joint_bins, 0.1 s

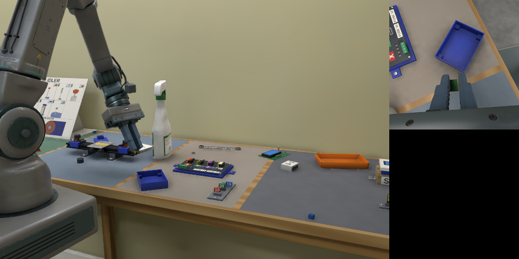R joints 3 19 18 129 -43 55 -34, 409 -30 89, -8 -51 -86, -99 15 0, 12. Torso joints 407. Base. Camera -357 -737 382, 81 53 -23, 55 -84 -1

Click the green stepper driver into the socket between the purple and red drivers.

134 129 126 122 136 128 124 0 128 128 128 128
